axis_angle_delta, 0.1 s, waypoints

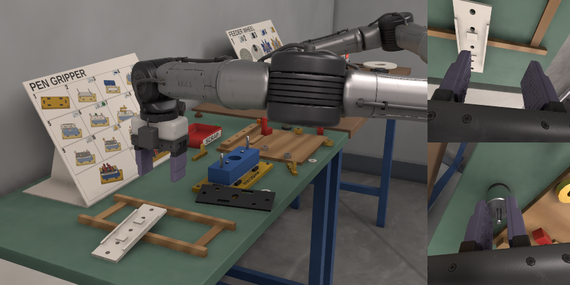R 440 -553 50, 0 -1 -100, -45 89 0, 19. L 644 188 138, 0 0 -100, -95 31 1, 62. Base. Camera 379 1118 518, 16 -93 -32, -99 -17 0

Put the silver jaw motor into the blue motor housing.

right position: 0.0 0.0 0.1; rotation: 0.63 -0.51 0.58 0.9; gripper: 0.2
left position: 0.0 0.0 0.0; rotation: -0.81 -0.54 -0.24 0.3
base: 0.0 0.0 0.0
